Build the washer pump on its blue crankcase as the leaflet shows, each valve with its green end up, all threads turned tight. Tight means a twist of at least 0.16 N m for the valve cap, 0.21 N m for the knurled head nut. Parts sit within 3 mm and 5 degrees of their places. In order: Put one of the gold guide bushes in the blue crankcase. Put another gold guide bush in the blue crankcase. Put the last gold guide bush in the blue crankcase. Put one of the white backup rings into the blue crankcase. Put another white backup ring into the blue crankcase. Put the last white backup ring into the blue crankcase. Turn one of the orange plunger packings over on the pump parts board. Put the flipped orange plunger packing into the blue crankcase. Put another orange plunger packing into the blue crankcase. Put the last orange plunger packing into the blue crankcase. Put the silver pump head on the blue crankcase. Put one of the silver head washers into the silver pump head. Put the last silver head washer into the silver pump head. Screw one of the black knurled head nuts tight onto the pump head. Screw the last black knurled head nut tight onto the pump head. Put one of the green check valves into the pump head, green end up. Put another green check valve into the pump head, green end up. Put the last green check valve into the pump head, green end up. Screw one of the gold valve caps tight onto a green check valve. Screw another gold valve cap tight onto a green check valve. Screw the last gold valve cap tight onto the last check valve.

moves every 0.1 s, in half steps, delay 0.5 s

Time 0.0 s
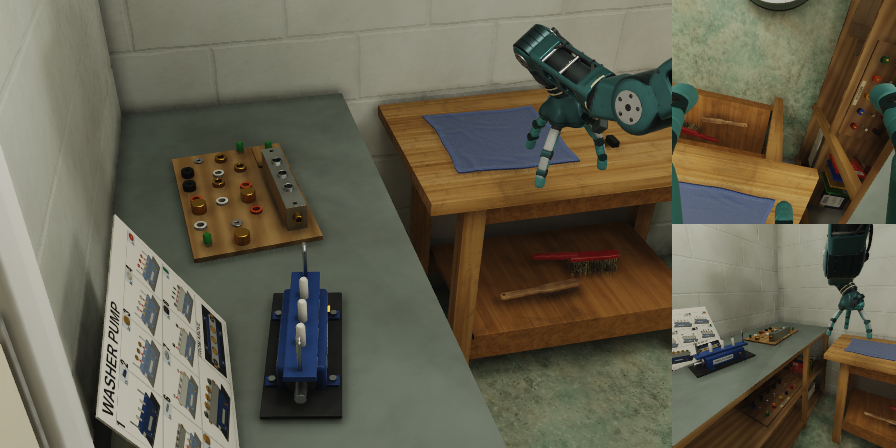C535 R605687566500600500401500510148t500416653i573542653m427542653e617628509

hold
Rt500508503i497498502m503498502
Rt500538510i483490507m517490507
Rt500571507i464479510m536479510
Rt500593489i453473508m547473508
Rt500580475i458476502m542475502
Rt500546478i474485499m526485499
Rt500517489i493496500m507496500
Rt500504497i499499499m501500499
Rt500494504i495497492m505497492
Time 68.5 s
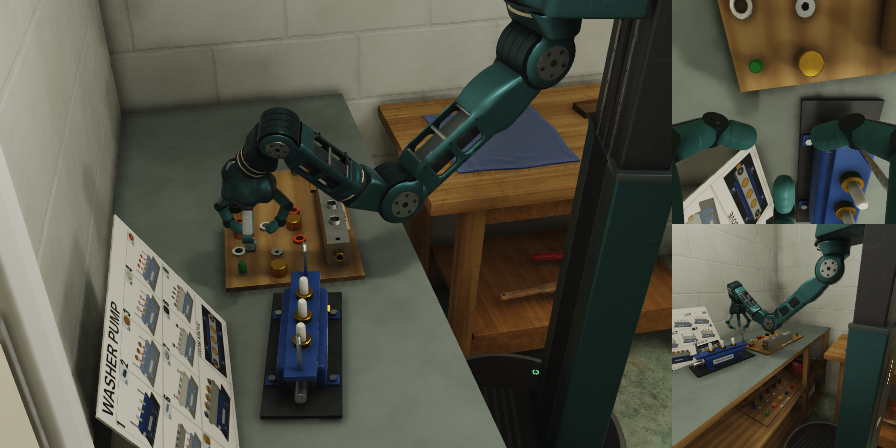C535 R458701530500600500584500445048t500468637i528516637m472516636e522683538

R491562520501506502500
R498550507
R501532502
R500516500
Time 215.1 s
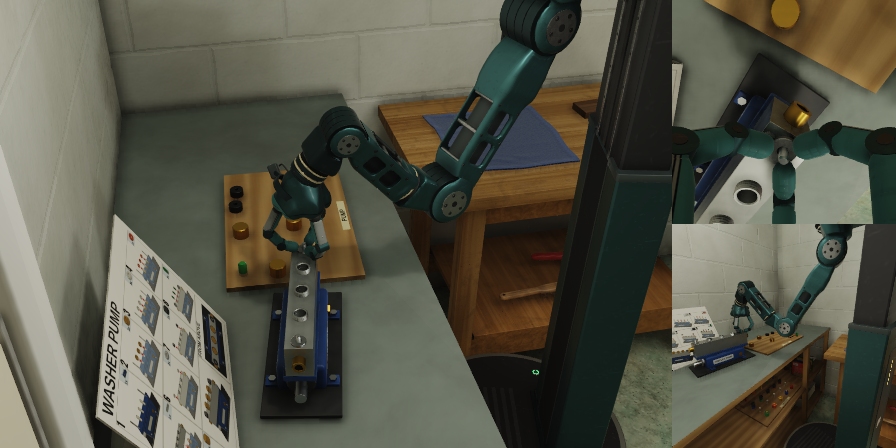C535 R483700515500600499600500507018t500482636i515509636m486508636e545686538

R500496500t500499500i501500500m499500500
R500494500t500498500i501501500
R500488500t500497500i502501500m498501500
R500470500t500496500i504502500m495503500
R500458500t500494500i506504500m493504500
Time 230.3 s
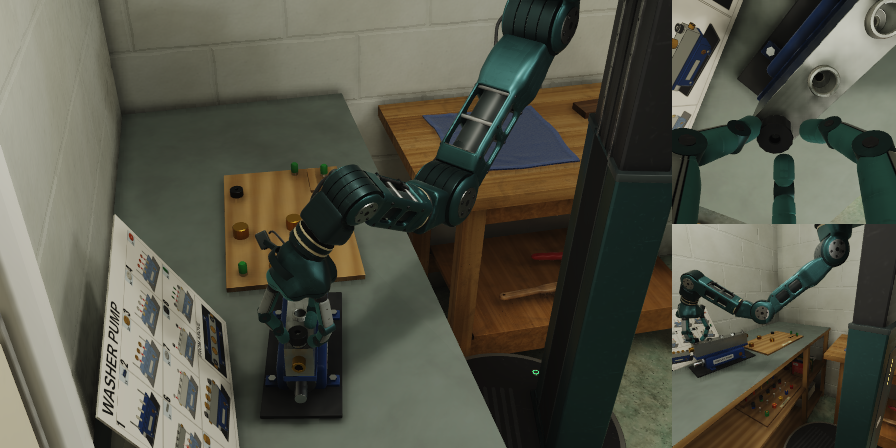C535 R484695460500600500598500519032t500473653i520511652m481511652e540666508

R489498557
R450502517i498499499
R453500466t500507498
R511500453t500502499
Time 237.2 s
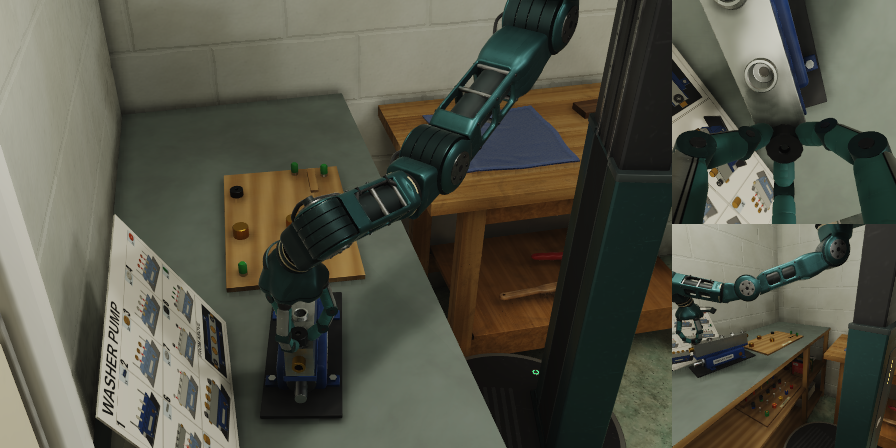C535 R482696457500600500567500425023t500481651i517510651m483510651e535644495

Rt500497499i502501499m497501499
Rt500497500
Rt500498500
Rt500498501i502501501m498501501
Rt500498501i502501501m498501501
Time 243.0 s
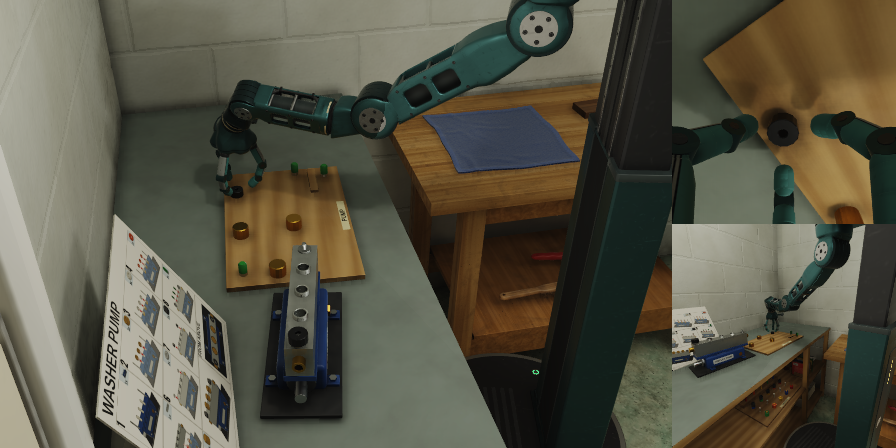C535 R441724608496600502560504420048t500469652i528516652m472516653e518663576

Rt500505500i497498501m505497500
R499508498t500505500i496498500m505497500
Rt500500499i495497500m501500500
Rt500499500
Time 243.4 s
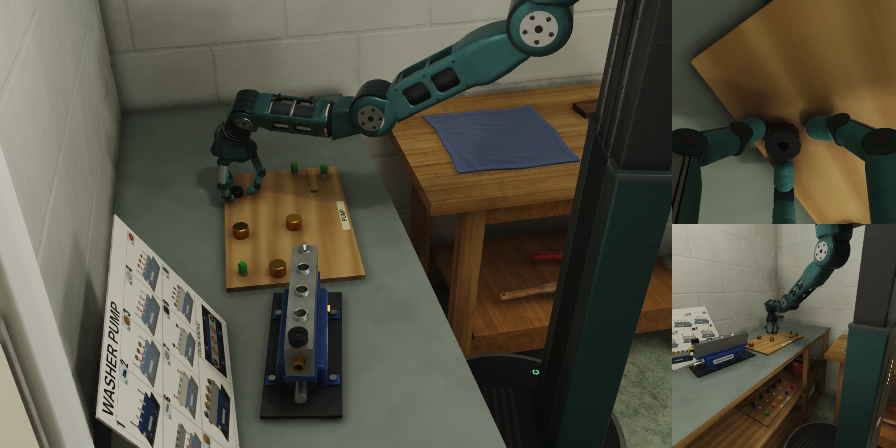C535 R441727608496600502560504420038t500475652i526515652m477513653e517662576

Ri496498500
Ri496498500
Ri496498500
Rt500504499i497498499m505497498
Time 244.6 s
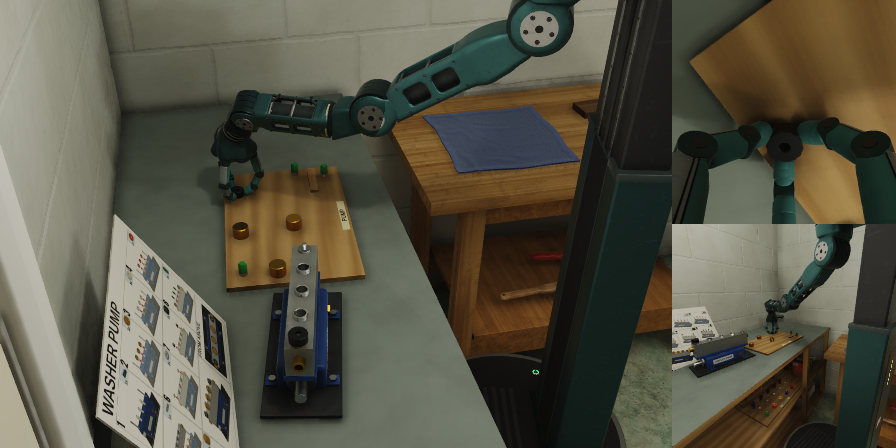C535 R441727608495600502560504420024t500480652i519511651m483510652e517662576

R510484477500496500500
R518472458501490502500
R530464438500482500500
R538460422500478500500
R538460416500476500500
R539462411499476498500
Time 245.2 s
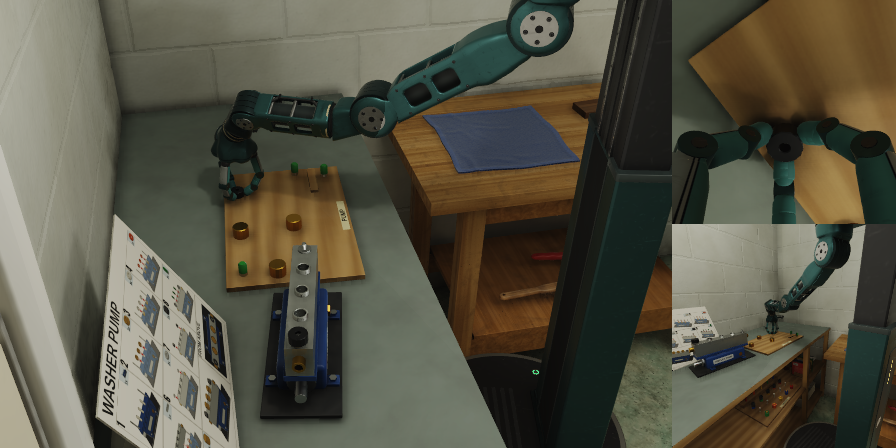C535 R442726606495600502561504421024t500480652i518511651m483510652e519665575

R539462411499476498500
R539462411499474498500
R539464411499474498500
R539464411499476498500
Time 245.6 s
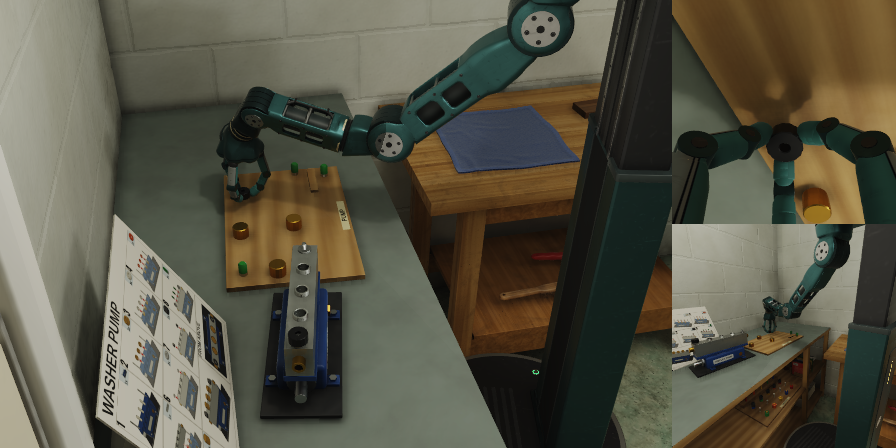C535 R448719593494600502570505429024t500480652i518511651m483510652e529677567

R539462411499476498500
R540462412499476498500
R540462412499476498500
R539464411499474498500
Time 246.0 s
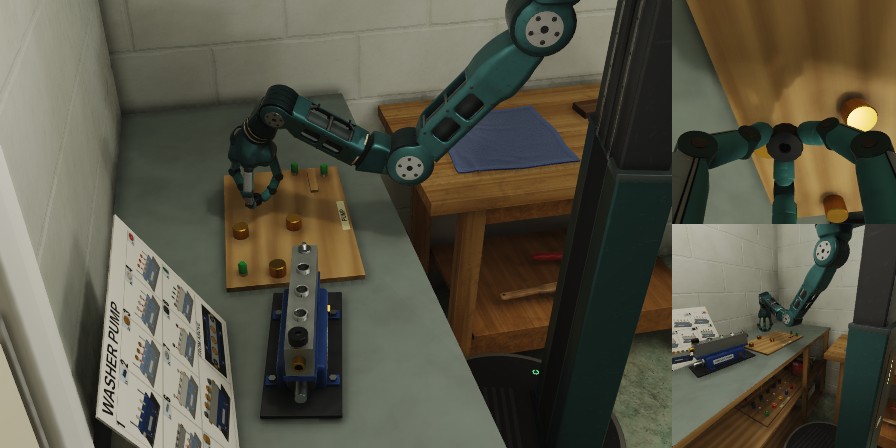C535 R457711574494600500582505444024t500480652i518511651m483510652e535682559

R539464411499474498500
R539464411499476498500m516492492
R537462412500476500500m516492492
R537466417500478500500m516492492
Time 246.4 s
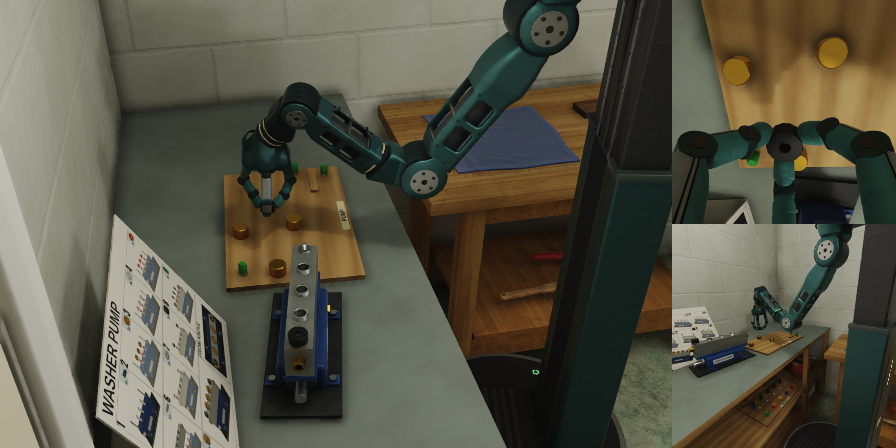C535 R465703554494600499591505459024t500480652i518511651m483510652e539684552

R534470424499480498500m516492492
R530478435499482498500m516492492
R523484449500484500500m516493492
R515494465500490500500m516493492
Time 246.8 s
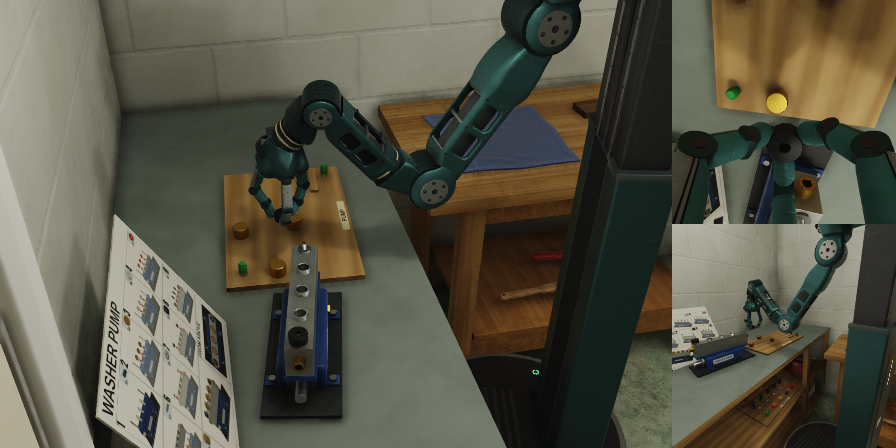C535 R475694532495600498598505480024t500480652i518511651m483510652e540684544

R510500477499494498500m516493492
R506502488m516493492
Rm516493492
Rm516493492
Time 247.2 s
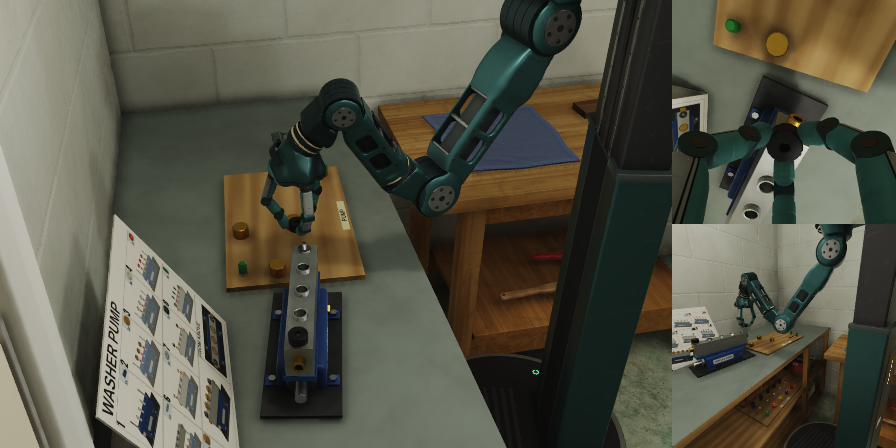C535 R481689519495600498600505492024t500480652i518511651m483510652e541683537

Rm516493492
Rm516493492
R498508501m517493492
R497518500m517493492
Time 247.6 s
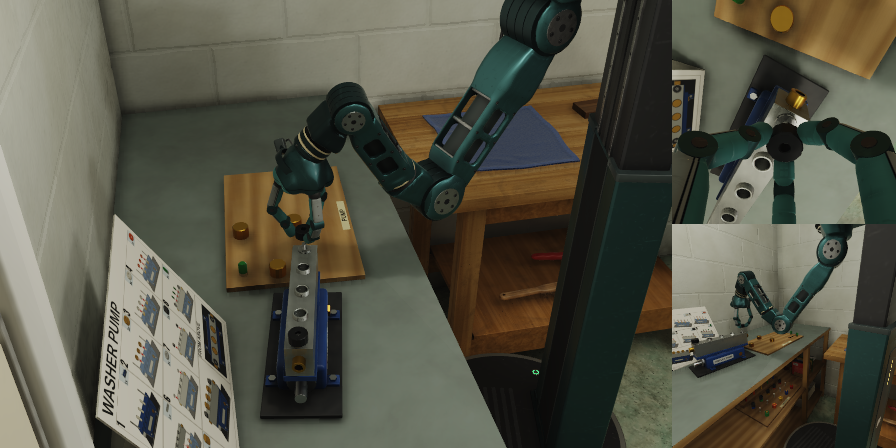C535 R483689515496600497600504496024t500480652i518511651m483510652e541683535

R497518500m517493492
R500514500m517493492
R500510500m517493492
R500508500m517493492
R500506500m517493492
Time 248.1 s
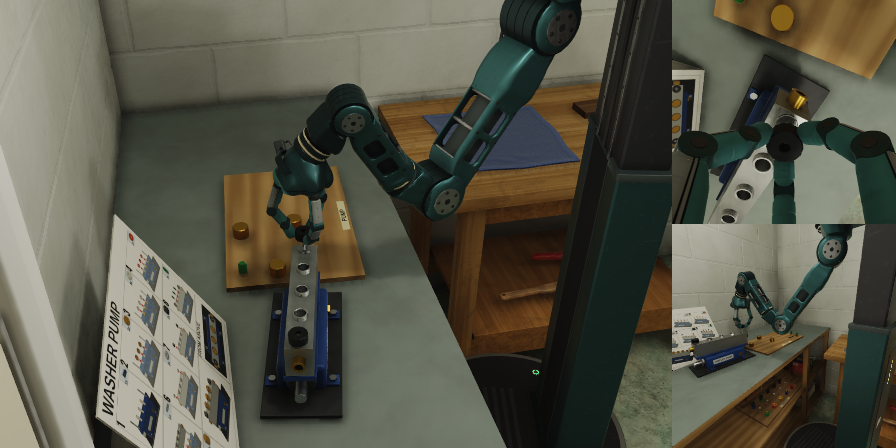C535 R483691515496600497600504496024t500480652i518511651m483510652e542683536

R498504501m517493492
R498502501m517493492
Rm517493491
Rm517493491
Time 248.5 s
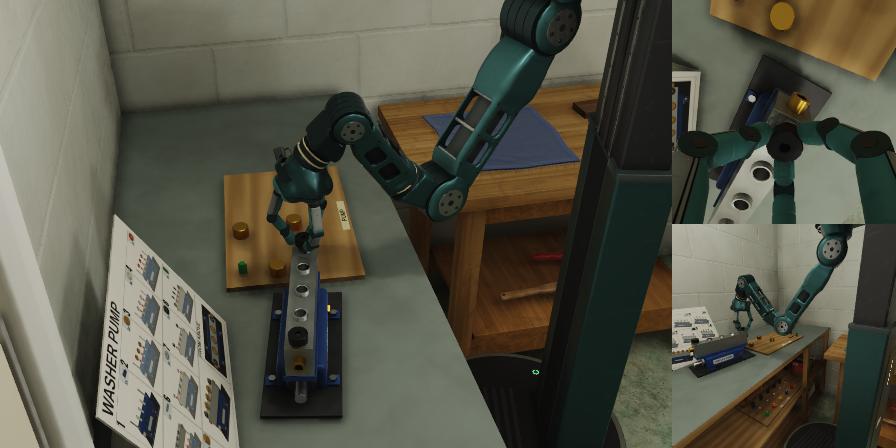C535 R483693515496600497600504496024t500480652i518511651m483510652e543684536

Rm517493491
R501500504t500509496i489494495m513495494
R514500524502500496500t500503499i496498499m505498499
R518498539505500491500t500499500i501500500m499500500
R482500519t500501499i504502501
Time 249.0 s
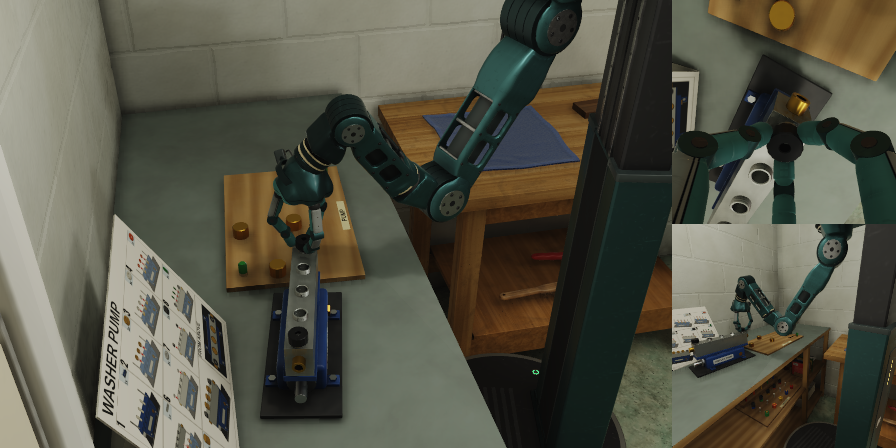C535 R483694515496600497600504496024t500480652i518511651m483510652e544685537

R445498479503500498500t500502499i504502501m503498498
R481498454i501500501
R541502452m508495497
R554504503i495497499m503498499
R523500555i491495497
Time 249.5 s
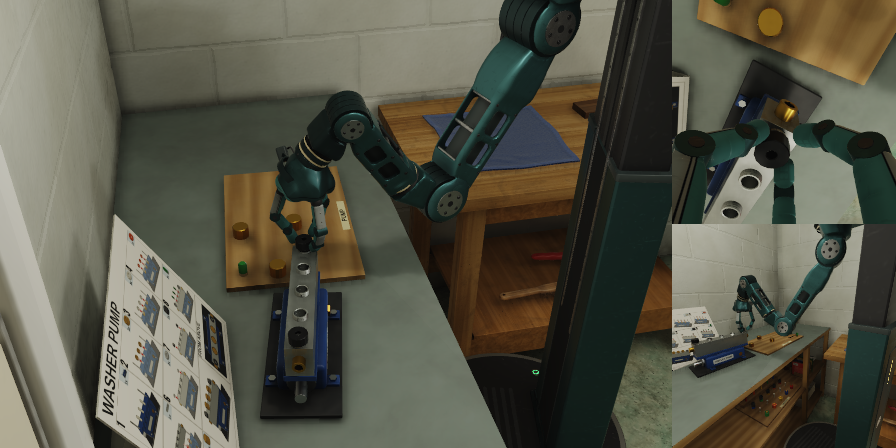C535 R483694518500600499600500496031t500478652i518510651m475515654e542684538

R472502542
R440502489t500508497i499499499
R478500453
R541504452t500500499m508495497
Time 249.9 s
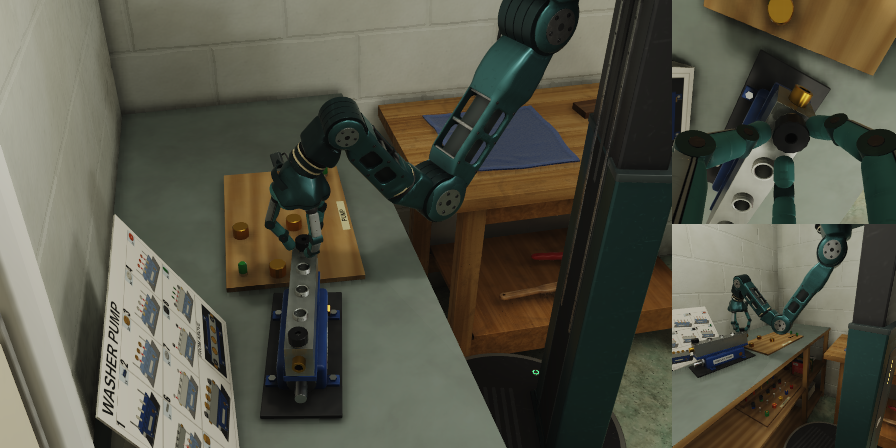C535 R485694513499600500600501497032t500474654i521512653m481511652e543684535

R554504503t500499501m503498499
R523500555t500499501i491495498
R472502542t500505499i495497499m500500501
R440504492t500508498i499499500
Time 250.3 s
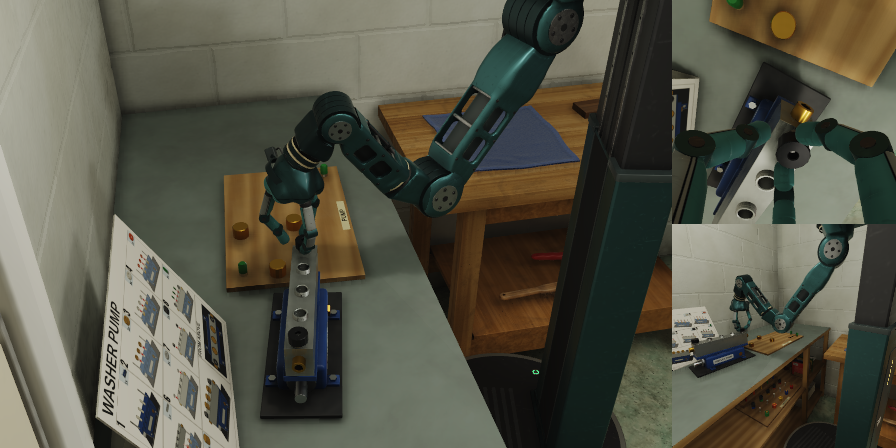C535 R480694514500600500600501496031t500479651i523513652m479512653e540682535

R477502455m505497499
R540504451t500501500i501501500m509495497
R554504501t500499500m504498498
R523500555i491495497m501500499
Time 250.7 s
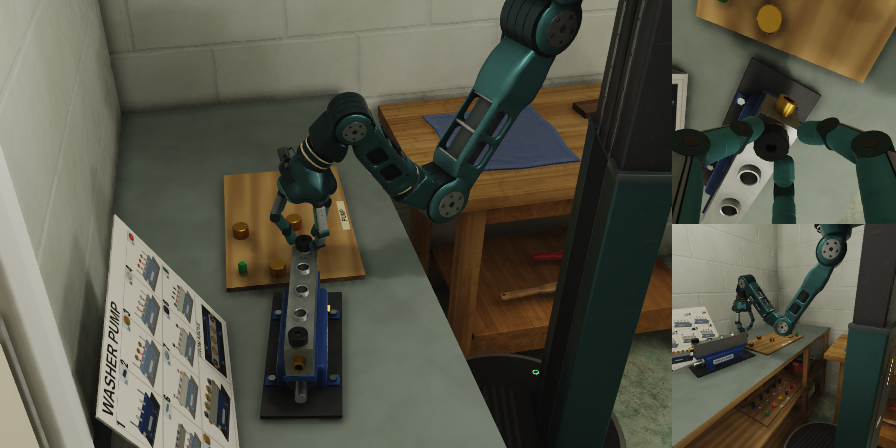C535 R484694517500600500600500497031t500476653i518510651m477513653e542684537

R472500542t500504498
R440502492t500508497i499499499
R477500455
R540504451t500501500i501500500m509495497
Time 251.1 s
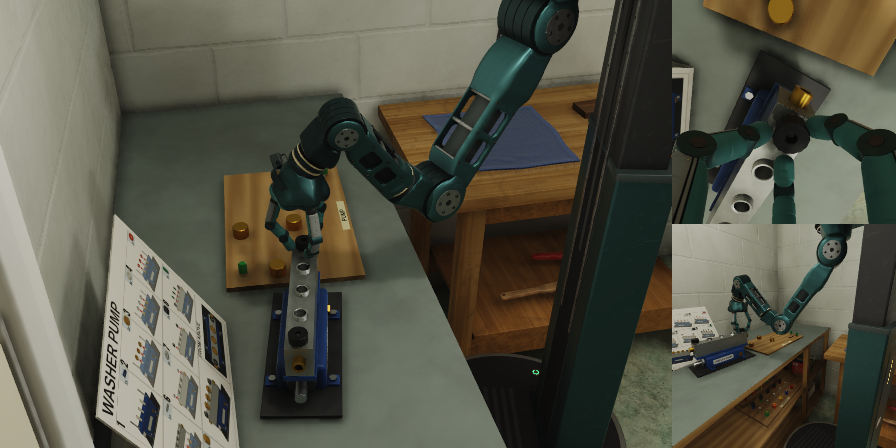C535 R485694512499600500600501497031t500474654i522512652m482510652e544684535

R555502502m504498499
R523500555t500499501i491495498m501500500
R472502542
R440502489t500508497i499499500
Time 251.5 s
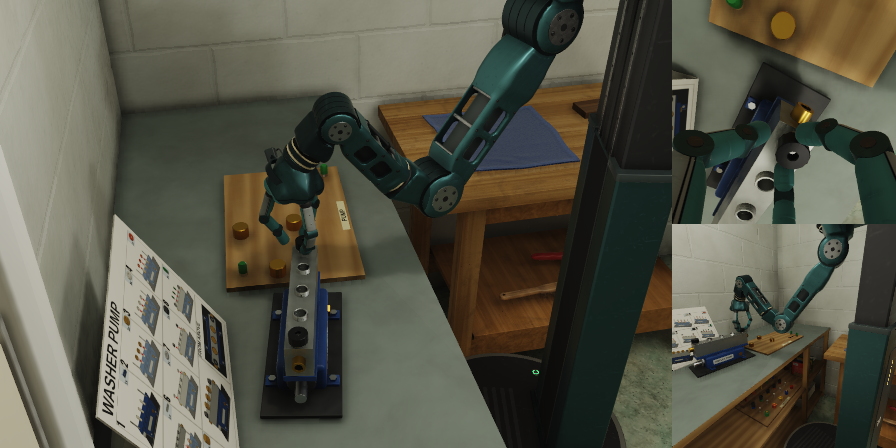C535 R479694514500600500600500496031t500479651i522513652m478512653e540682535

R477500455
R540502451t500501499m509495497
R554502501m503498499
R523500555t500499501i491495497
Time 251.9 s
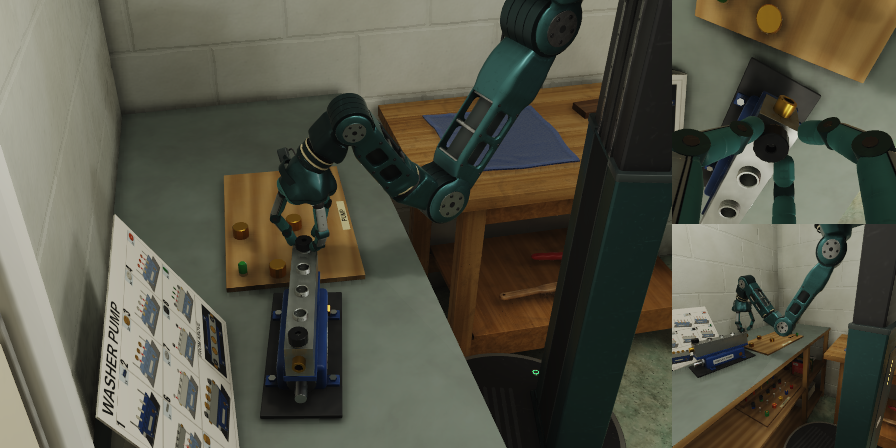C535 R482694517500600500600500497032t500477653i518510651m474515654e543684537

R471502544m499500500
R440502492t500508498i499499499
R478500453
R540504451t500501499i501500500m509495497
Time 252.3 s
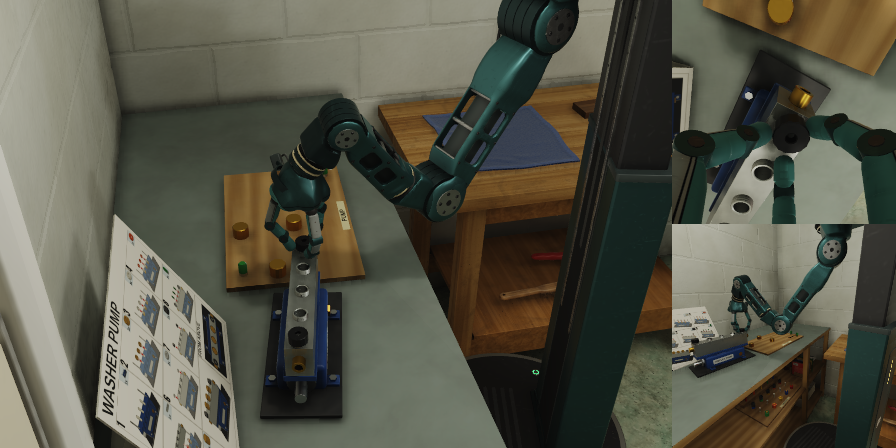C535 R485694512499600500600501497031t500474653i521512652m482511652e544684535

R554502501m504498499
R523498555t500499500i491495498m501499500
R472500542
R439502490t500509498i499499500
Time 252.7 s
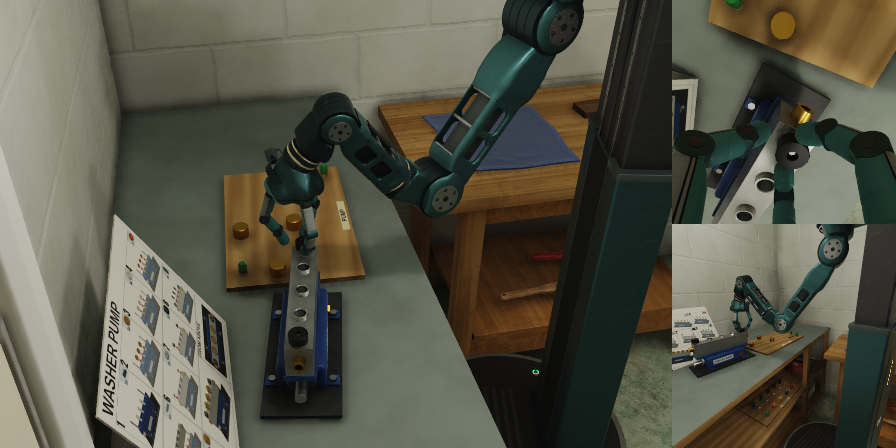C535 R480694514500600500600500496031t500479652i522513652m478513653e540682535

R477500455t500504499
R540504451t500501500m509495497
R554502501t500499500m504498499
R523500555i491495497m501500500
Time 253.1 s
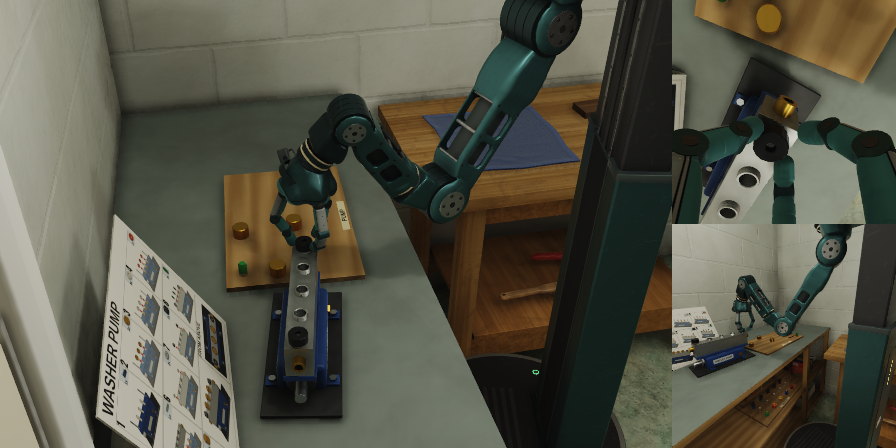C535 R482694517500600500600500497032t500477652i517510651m474515654e543684537

R472502542
R439500490t500508497i499499499
R477498455
R540504451t500501500i501501501m509495497
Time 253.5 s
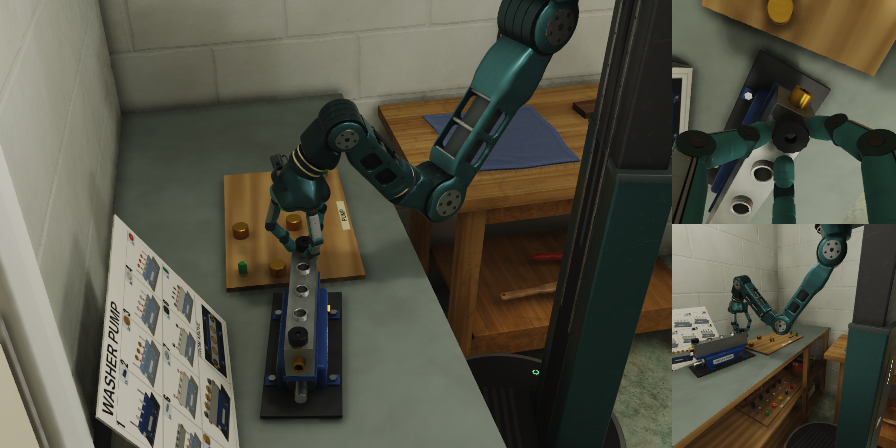C535 R485695512499600500600501497031t500474653i521512652m482511652e544684535

R554504501t500500501m504498499
R523500555t500499501i491495498m501500500
R472500542
R439502490t500508497i499499499
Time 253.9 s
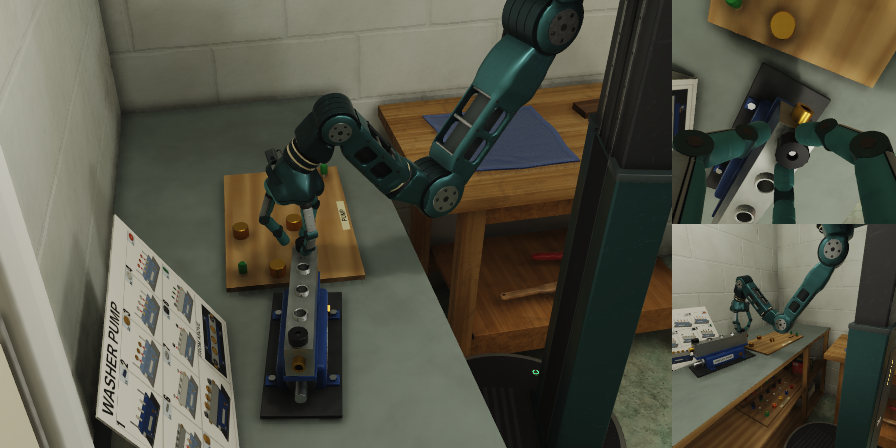C535 R481695513500600500600500496032t500479651i525514653m480512653e540682535

R476500453t500503499m505497498
R540502451m509495497
R556502499
R527498553t500499500i491495497m501500500
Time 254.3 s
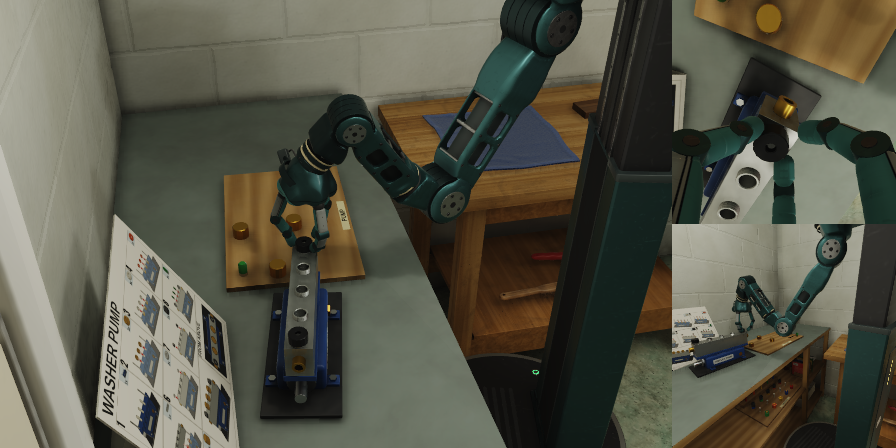C535 R484695518500600500600500497031t500476653i518510651m477513654e543684538

R472500542t500504499
R440502492t500509497i499499500
R477498455t500504499
R540502451t500501500m508495497
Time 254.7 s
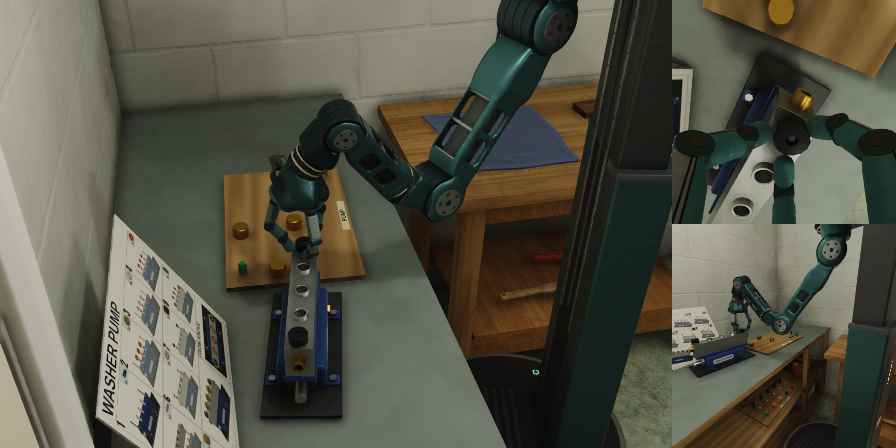C535 R485695512499600500600501497031t500475653i521512652m482511652e544684535

R554502501t500499500
R525498554i491495497m501499499
R471500544
R439502494t500509497i499499499m499500500
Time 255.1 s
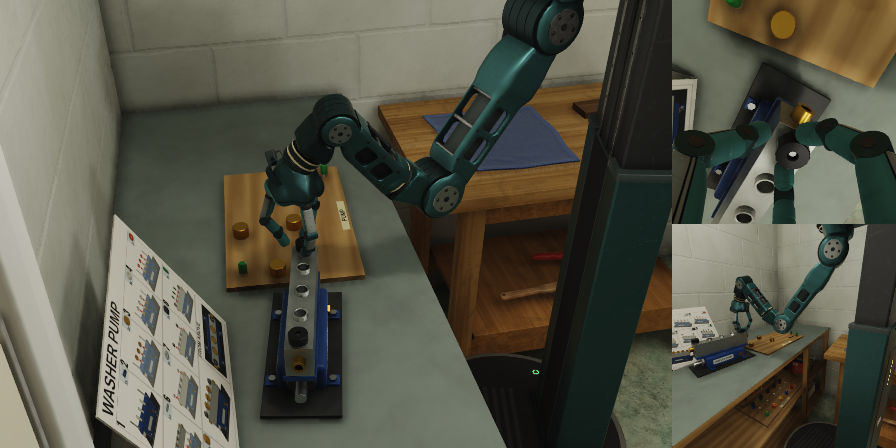C535 R480695514500600500600500496031t500479652i522513652m478512653e540682535

R477498455t500504499
R540502451500500500500t500501500i501500500m509495497
R554502501500492500500i496498499m504498499
R531498555498484501500i491495497m501499500
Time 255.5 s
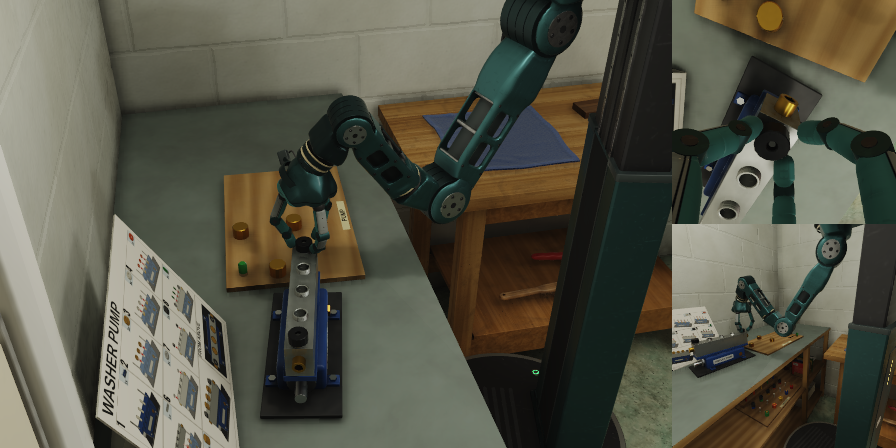C535 R484695517500600500600500497031t500476652i518510651m477513653e543684538

R500500546502476499500i495497499
R484500502500470497500t500510497i499499500
R484498480499478498500t500509497
R489498480t500507497
